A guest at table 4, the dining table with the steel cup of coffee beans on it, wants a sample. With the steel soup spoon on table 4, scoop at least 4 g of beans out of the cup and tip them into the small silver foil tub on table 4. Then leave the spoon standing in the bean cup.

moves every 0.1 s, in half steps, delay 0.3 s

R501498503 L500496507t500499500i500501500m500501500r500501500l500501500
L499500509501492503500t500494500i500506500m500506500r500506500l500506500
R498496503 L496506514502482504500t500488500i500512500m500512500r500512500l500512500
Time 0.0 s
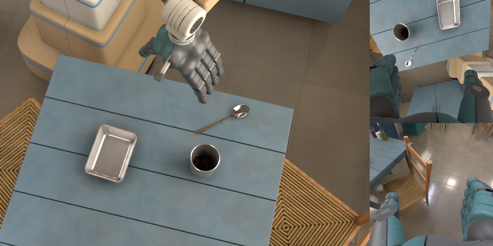C571 R305885447512560421401499484156t500404681i543593684m514593684r486593684l457593684e331861574 L516858410500600500411500546156t500597680i543407683m514407683r486407683l457407683e563783478

R498496503 L496514519505470508500t500488500i500512500m500512500r500512500l500512500
L494522522507460511500t500490500i500511500m500511500r500511500l500511500
L496526523510456511500t500490499i500511500m500511500r500511500l500511500
L496528523510454511500t500491500i500504500m500504500r500504500l500504500
L497528521510452511500t500497500i500504500m500504500r500504500l500504500
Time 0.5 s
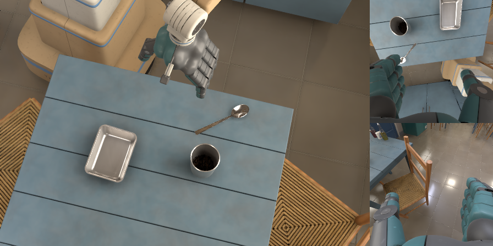C571 R305885447512560421401499484156t500404681i543593684m514593684r486593684l457593684e331861574 L514861413496600503405495530141t500586681i543419684m514419684r486419684l457419684e563784479

L497526521512450512500t500497500i500502500m500502500r500502500l500502500
L498526520512452512500i500501500m500501500r500501500l500501500
L500524516513452510500t500489501i500504500m500504500r500504500l500504500
L501522514513452510500t500500499i500499500m500499500r500499500l500499500
L502522513514452508500t500492501i500504500m500504500r500504500l500504500
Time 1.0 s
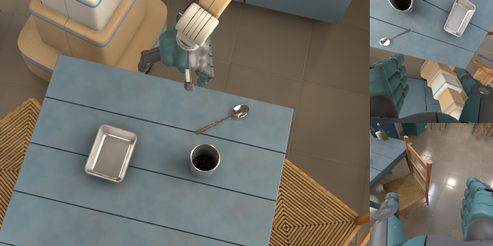C571 R305885447512560421401499484156t500404681i543593684m514593684r486593684l457593684e331861574 L513870417483598508403484484126t500578681i543427684m514427684r486427684l457427684e565786482

L501522510514454508500t500502499i500500499m500500499r500500499l500500499
L501522510515454509500
L503520507514452508500i500499500m500499500r500499500l500499500
L501518505513452510500
L504518505515452509500
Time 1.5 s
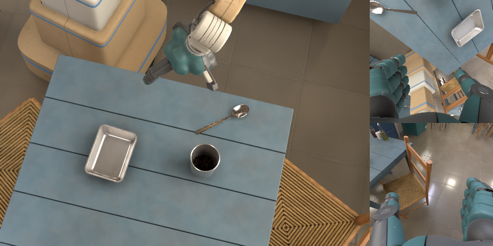C571 R305885447512560421401499484156t500404681i543593684m514593684r486593684l457593684e331861574 L513878419470595510422481441118t500573681i543429683m514429683r486429683l457429683e567791485

L506516501515452509500
L505516499515454509500
L507516497515454509500
L506516494515454509500
L507514492515454509500
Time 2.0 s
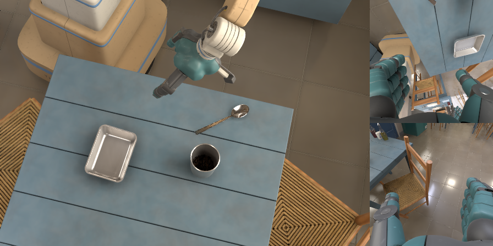C571 R305885447512560421401499484156t500404681i543593684m514593684r486593684l457593684e331861574 L514884419457590507458487410121t500575680i543428684m514428684r486428684l457428684e568795488

L508514491514452511500
L508512491516452512500
L509512489516454512500
L511512486516454512500
L512512484516454512500
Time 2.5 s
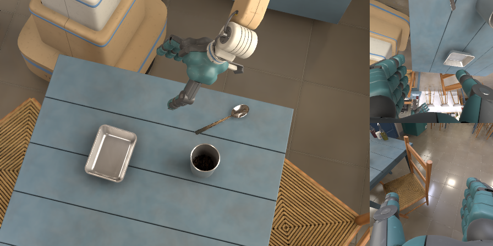C571 R305885447512560421401499484156t500404681i543593684m514593684r486593684l457593684e331861574 L516889416446584497507502400121t500575680i543428684m514428684r486428684l457428684e569802493

L512512484516456512500
L512510484517456515500
L513510482517454515500
L514510480517454515500
L516512481516456516500
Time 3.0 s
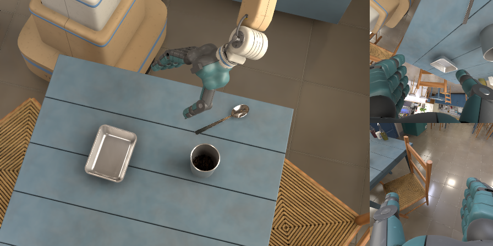C571 R305885447512560421401499484156t500404681i543593684m514593684r486593684l457593684e331861574 L519893411440579487543519412121t500575680i543428684m514428684r486428684l457428684e569807495

L517512480518456517500
L517512480518456517500
L518510478517456519500
L519512479517458519500
L521514480517458519500
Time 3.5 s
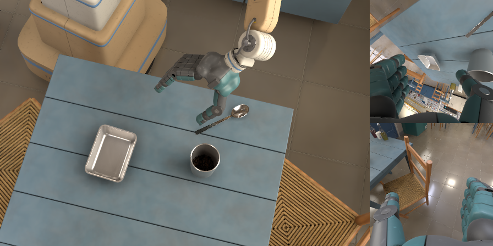C571 R305885447512560421401499484156t500404681i543593684m514593684r486593684l457593684e331861574 L523898405437573473571541443121t500575680i543428684m514428684r486428684l457428684e568813497

L520514482516458521500
L520514482517456522500
L523514481517458522500
L522516483517458522500
L524518484516458524500
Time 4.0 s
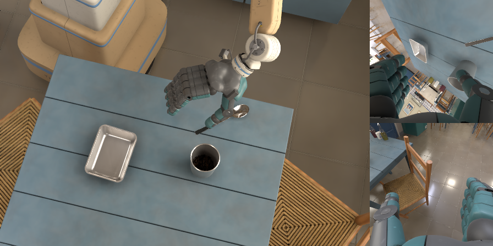C571 R305885447512560421401499484156t500404681i543593684m514593684r486593684l457593684e331861574 L529903398437565457576564486121t500575680i543428684m514428684r486428684l457428684e566822500

L524520487516460524500
L526522488518460525500
L522520490516462524500
L521518492513466522500
L516516496510472518500
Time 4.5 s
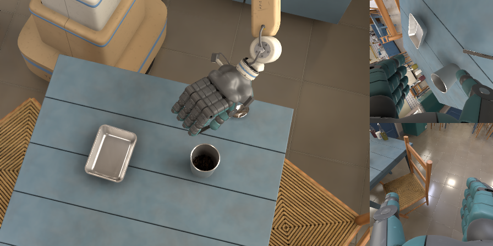C571 R305885447512560421401499484156t500404681i543593684m514593684r486593684l457593684e331861574 L535908393442560445560577521121t500575680i543428684m514428684r486428684l457428684e563827501

L513512498509480512500
L507506500505488508500
hold
hold
hold
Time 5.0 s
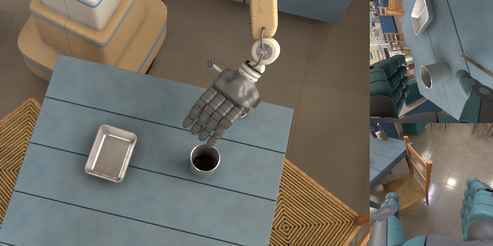C571 R305885447512560421401499484156t500404681i543593684m514593684r486593684l457593684e331861574 L540914390447557437537582544121t500575680i543428684m514428684r486428684l457428684e560833502

hold
hold
L499492506
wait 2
L501494503
hold
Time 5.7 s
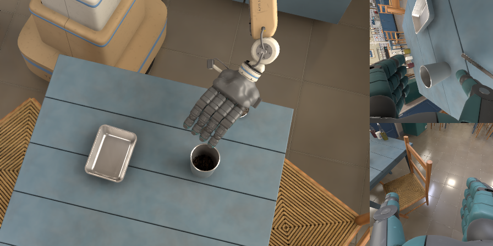C571 R305885447512560421401499484156t500404681i543593684m514593684r486593684l457593684e331861574 L541913391448557437536582544121t500575680i543428684m514428684r486428684l457428684e560833502

hold
L499510502
L498528499
L498538496500498500500
L497538498
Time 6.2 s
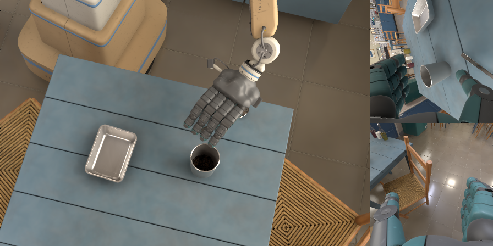C571 R305885447512560421401499484156t500404681i543593684m514593684r486593684l457593684e331861574 L541913391448557436536582544121t500575680i543428684m514428684r486428684l457428684e561832502

L499530502
L500522504
L500510504
Lt500504500
L497504501500500500500t500506499
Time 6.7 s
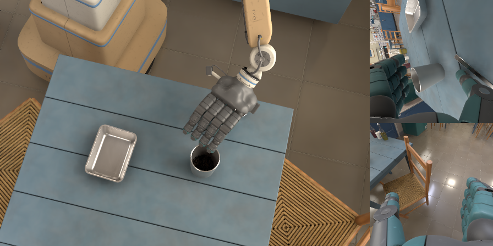C571 R305885447512560421401499484156t500404681i543593684m514593684r486593684l457593684e331861574 L541923390448557436536582544119t500572681i543428684m514428684r486428684l457428684e554840498

Lt500508499
Lt500509499
Lt500510498
L493500512t500511498
L486496524496502502500t500512498
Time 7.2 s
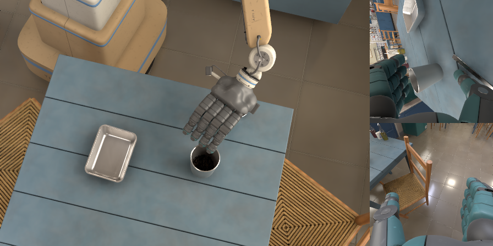C571 R305885447512560421401499484156t500404681i543593684m514593684r486593684l457593684e331861574 L541924390449558437537581545116t500570681i543428684m514428684r486428684l457428684e553841498

L481494540496504502500t500512498
L478496552499504502500t500512498
L483498560499504502500t500512498
L489500561
L497502561501504503500t500511497
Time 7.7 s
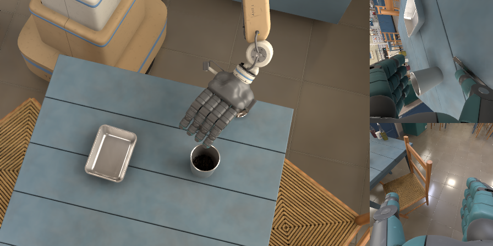C571 R305885447512560421401499484156t500404681i543593684m514593684r486593684l457593684e331861574 L538923395448558437538582543120t500573681i543428684m514428684r486428684l457428684e556839502

L504502560501504503500
L513502561501504503500
L520502561500504500500
L527502556500504500500
L533502550500504500500
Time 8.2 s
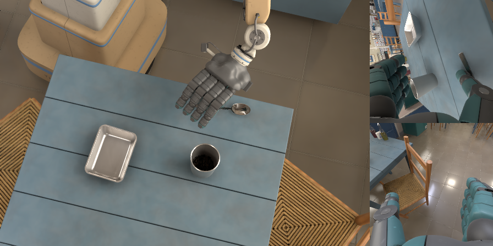C571 R305885447512560421401499484156t500404681i543593684m514593684r486593684l457593684e331861574 L536923409445557439539582542122t500575681i543428684m514428684r486428684l457428684e562835514

L536502542502504501500
L533502534
L519498516500502500500
L501494503t500507498i500501500m500501500r500501500l500501500
L495482501t500495500i500507500m500507500r500507500l500507500
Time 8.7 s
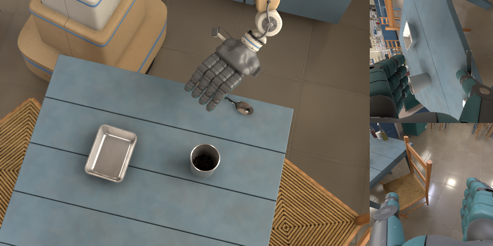C571 R305885447512560421401499484156t500404681i543593684m514593684r486593684l457593684e331861574 L543923421443557441540582541122t500576680i543428684m514428684r486428684l457428684e565831520

L498470511t500487501i500512500m500512500r500512500l500512500
L507472532500502500500i500512500m500512500r500512500l500512500
L512486554t500486501i500512500m500512500r500512500l500512500
L518502564500502500500t500488500i500512500m500512500r500512500l500512500
L519514562500502500500t500489500i500512500m500512500r500512500l500512500
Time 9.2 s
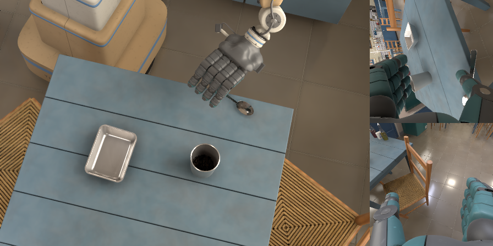C571 R305885447512560421401499484156t500404681i543593684m514593684r486593684l457593684e331861574 L544919423442557442541582541111t500572680i543436684m514436684r486436684l457436684e568827521

L517524557500504500500t500489500i500505500m500505500r500505500l500505500
L517530554t500488500i500505500m500505500r500505500l500505500
L514538550t500497500i500502500m500502500r500502500l500502500
L512544547501502498500i500501500m500501500r500501500l500501500
L505542531t500496500i500502500m500502500r500502500l500502500
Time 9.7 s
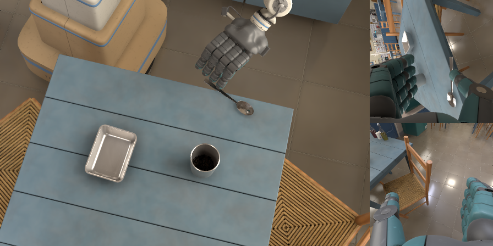C571 R305885447512560421401499484156t500404681i543593684m514593684r486593684l457593684e331861574 L549923439441558443542582540081t500557681i543450684m514450684r486450684l457450684e569824529

L501538514501502498500t500492500i500503500m500503500r500503500l500503500
L499524506t500499500i500501500m500501500r500501500l500501500
L498508503t500499500
Lt500499500i500501500m500501500r500501500l500501500
hold
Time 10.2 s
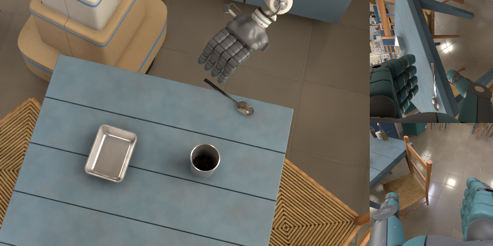C571 R305885447512560421401499484156t500404681i543593684m514593684r486593684l457593684e331861574 L551934447441558444543581539072t500551681i543453684m514453684r486453684l457453684e564833532

hold
L497498498500496500500t500494500i500506500m500506500r500506500l500506500
L491502492500492500500t500488500i500512500m500512500r500512500l500512500
L488506488500488500500t500488500i500512500m500512500r500512500l500512500
L487508487500486500500t500488500i500513500m500513500r500513500l500513500
L487508487500488500500t500487500i500513500m500513500r500513500l500513500
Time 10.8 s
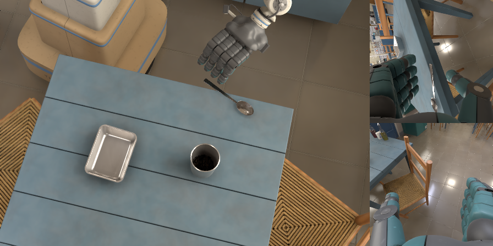C571 R305885447512560421401499484156t500404681i543593684m514593684r486593684l457593684e331861574 L551935447441559444543581540069t500549681i543455684m514455684r486455684l457455684e563834532

L488506488500488500500t500487500i500512500m500512500r500512500l500512500
L490504489500490500500t500488500i500506500m500506500r500506500l500506500
L491506492500494500500t500494500i500504500m500504500r500504500l500504500
L489506491498496499500t500498500
L491506492t500494498i500504499m500504499r500504499l500504499
